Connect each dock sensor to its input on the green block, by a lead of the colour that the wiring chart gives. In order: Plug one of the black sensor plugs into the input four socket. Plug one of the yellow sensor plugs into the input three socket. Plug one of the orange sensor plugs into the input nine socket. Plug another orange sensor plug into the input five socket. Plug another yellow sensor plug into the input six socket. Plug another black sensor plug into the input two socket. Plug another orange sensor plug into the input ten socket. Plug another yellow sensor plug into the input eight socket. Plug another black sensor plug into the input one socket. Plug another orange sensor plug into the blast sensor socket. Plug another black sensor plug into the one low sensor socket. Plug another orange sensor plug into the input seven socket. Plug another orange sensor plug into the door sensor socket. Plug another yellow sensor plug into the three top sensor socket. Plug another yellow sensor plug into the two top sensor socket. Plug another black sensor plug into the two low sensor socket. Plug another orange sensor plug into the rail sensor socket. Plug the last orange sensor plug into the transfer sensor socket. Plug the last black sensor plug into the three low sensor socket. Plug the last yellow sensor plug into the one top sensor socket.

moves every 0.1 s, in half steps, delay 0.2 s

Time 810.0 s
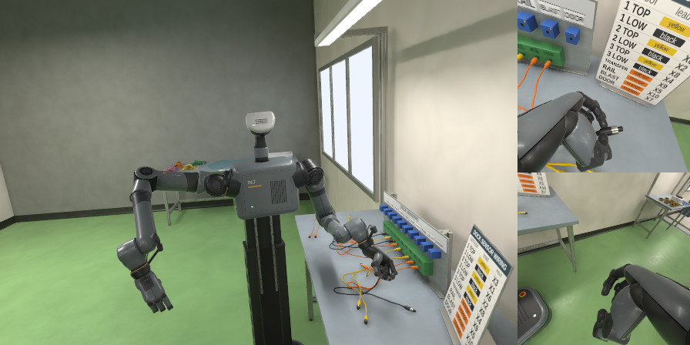C512 R404665500509591541550532419012t518526607i526566609m506544575r487540567e377569575 L605673526483562423415451479001t516467608i525444609m506456566r487459558e574651643

L507378471459530515500e542480504
L508376477463530515500e548480495
L507376483465528516500e549480491
L504376491468526516500
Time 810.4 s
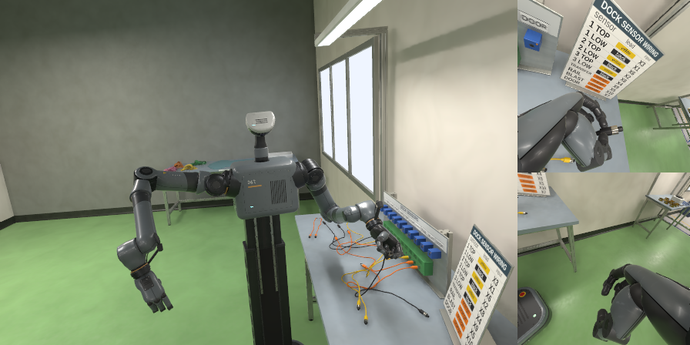C512 R404664500509591541550532419012t518526607i526566609m506544575r487540567e377569575 L606645519458531415421442517001t516467608i525444609m506456564r487458557e582646646

L500374498473526515500
L497372504477526514500
L496374509479524512500
L494374511482522511500
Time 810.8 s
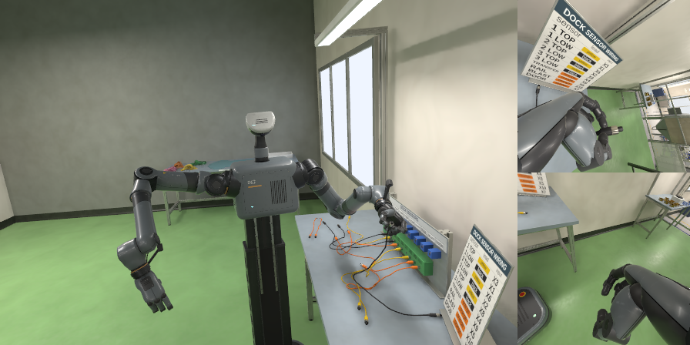C512 R404664500509591541550532419012t518526607i526566609m506544575r487540567e377569575 L606617517439505421434441546001t516467607i525444609m506456564r487458557e592642643

L494372511482522511500
L496374509484520509500
L498374510486516508500
L499384508488512508500
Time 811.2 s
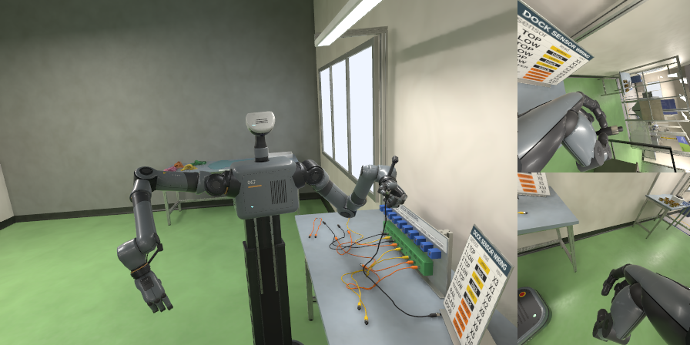C512 R404664500509591541550532419012t518526607i526566609m506544575r487540567e377569575 L604588519427489433449444565001t516467607i525444609m506456564r487458557e601638634

L499400506491508506500
L499418504493506507500
L500432502495506507500
L500438500495506505500
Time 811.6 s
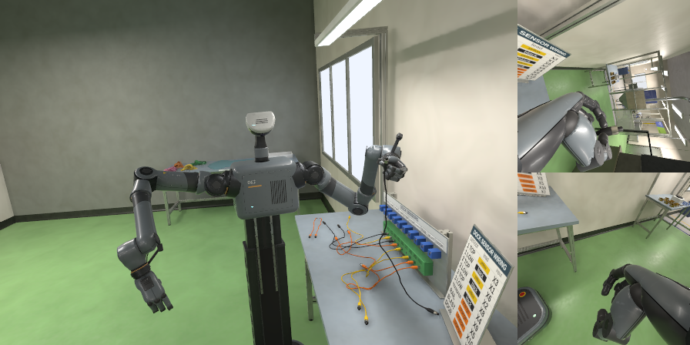C512 R404665500509591541550532419012t518526607i526566609m506544575r487540567e377569575 L603563521422479441458447574001t516467607i525444610m506456564r487458557e611631623

L500440500495504505500
L500440500495504507500
L500440502495504507500
L502440502495502505500
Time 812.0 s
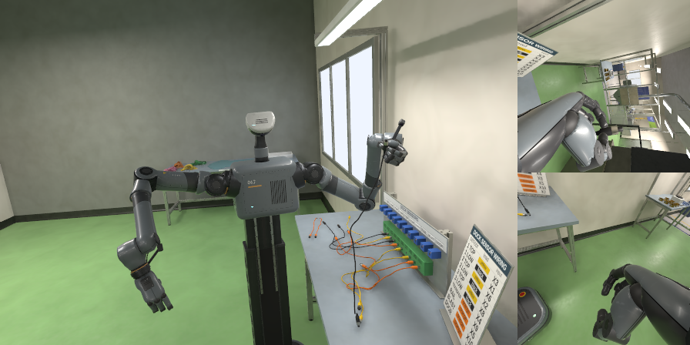C512 R404664500509591541550532419012t518526607i526566609m506544575r487540567e377569575 L603548521421474445464448577001t516467607i525444610m506456564r487458557e616624616

L502440502497502506500
L499440504497504507500
L499442506495504507500
L501458504495502505500
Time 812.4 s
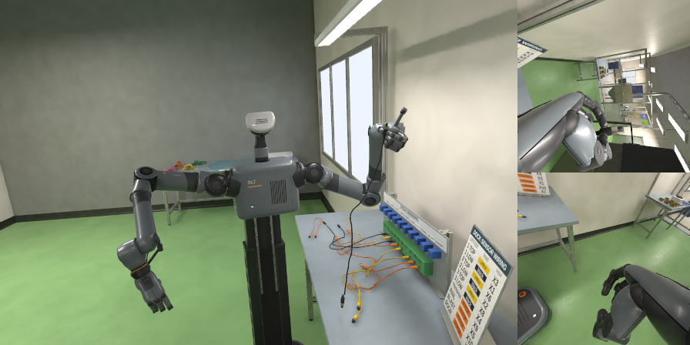C512 R404664500509591541550532419012t518526607i526566609m506544575r487540567e377569575 L603535522421469448468449580001t516467607i525444610m506456564r487458557e620616611

L502482502
hold
hold
hold
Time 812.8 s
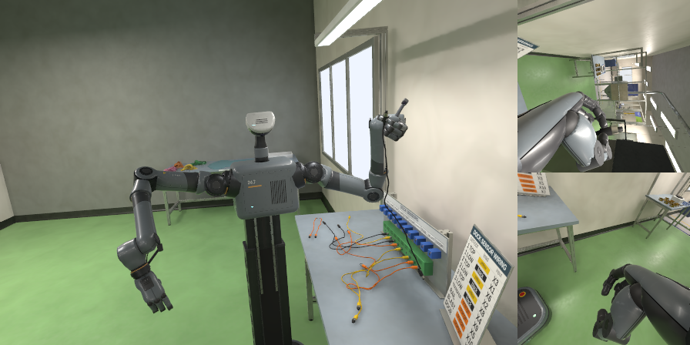C512 R404665500509591541550532419012t518526607i526566609m506544575r487540567e377569575 L603526522421464450471450582001t516467607i525444610m506456564r487458557e622611609

hold
hold
hold
hold
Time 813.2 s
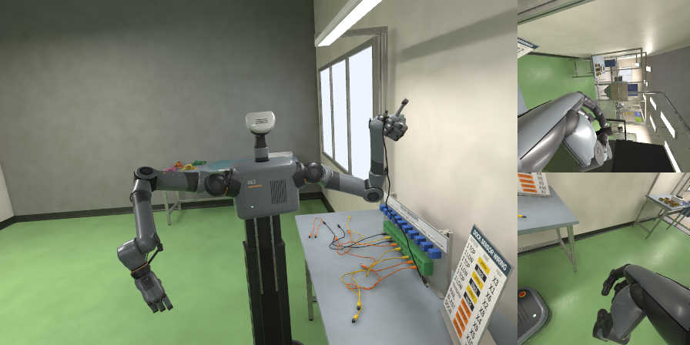C512 R404664500509591541550532419012t518526607i526566609m506544575r487540567e377569575 L603526522421464450471450582001t516467607i525444610m506456564r487458557e622611609

B500500503
B500500513
L500500500 B500500529
R504500499 L504500503 B500500545
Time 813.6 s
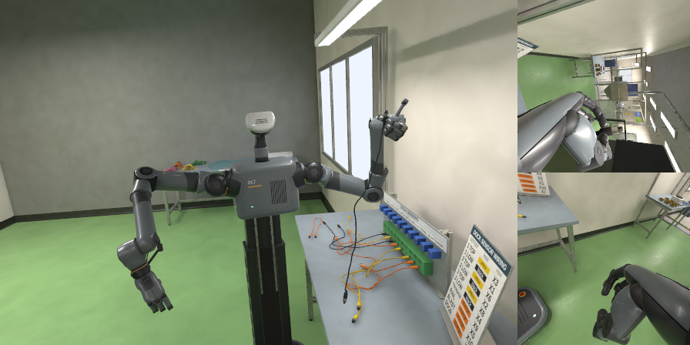C512 R404665499509591541550532419012t518526607i526566609m506544575r487540567e377569575 L604526523421464450471450582001t516467607i525444610m506456564r487458557e622611609

R506498499 B500500557
B500500565
L503500503 B500500570
R500500500 B500500571
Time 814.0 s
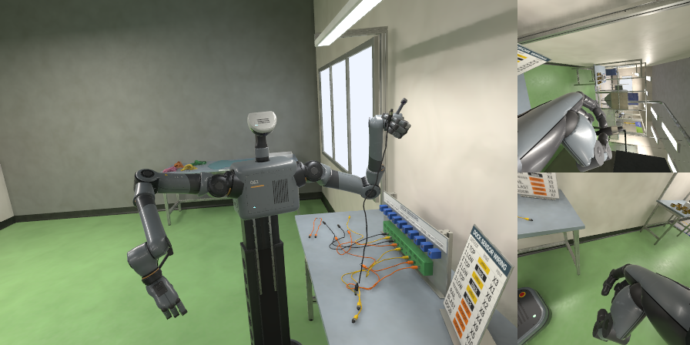C512 R420665489504591542559532426012t518526607i526566609m506544575r487540567e383570561 L614526536427464441462450578001t516467607i525444610m506456564r487458557e623611624

R500500500 B500500569
B500500563
B500500553
R497500501 B500500540
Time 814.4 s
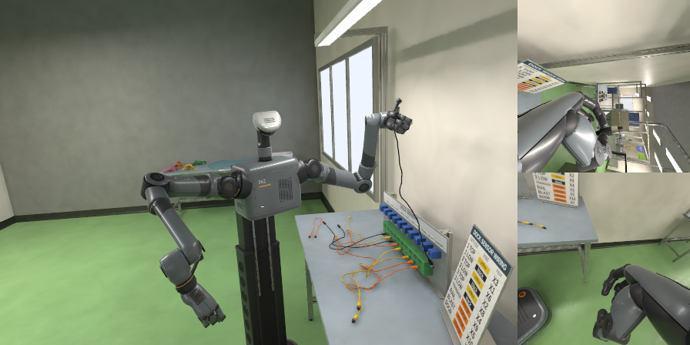C512 R450665476495591542573532440012t518526607i526566609m506544575r487540567e399570538 L631526563441464427446450568001t516467607i525444610m506456564r487458557e620611650

L498500499 B500500525
L495500496 B500500510
R494500498 L495498494
L496498495
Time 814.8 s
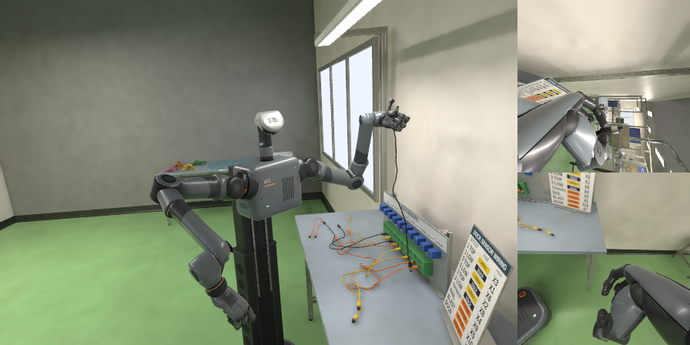C512 R469664472489591541581532450012t518526607i526566609m506544575r487540567e411570527 L638526582451464420438450560001t516467607i525444610m506456564r487458557e615611666

hold
R502500501
hold
hold
